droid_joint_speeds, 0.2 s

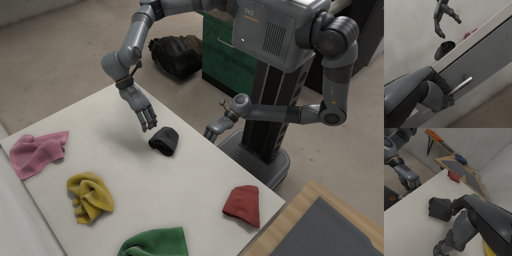R joints 48 64 -49 100 105 -65 -51, 556 -177 215, -1 0 -100, 7 100 0, 83, tips 17 -3 124, 28 97 125, 6 96 125, -17 97 121. L joints -7 23 -69 97 -69 -63 97, 371 -18 40, 48 -2 -88, -88 2 -48, 0, tips 17 -37 124, 24 -53 125, 6 -52 125, -13 -56 121. Torso joints 637. Base. Camera 941 459 953, -47 -47 -74, -71 71 0

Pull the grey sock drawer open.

[0.00, 0.01, 0.00, 0.01, 0.00, 0.00, 0.01, 0.13, 0.000, 0.000, 0.000, 0.000, 0.000, 0.000, 0.000, 0.000, 0.000, 0.000, 0.000, 0.000, 0.00, 0.00, 0.00, 0.00, 0.00, 0.00, 0.00, 1.00, 0.024, -0.139, -0.079, -0.010, 0.081, -0.045, 0.000, 0.042, -0.021, 0.001, 0.017, -0.009, 0.000, 0.000, 0.000, 0.00]
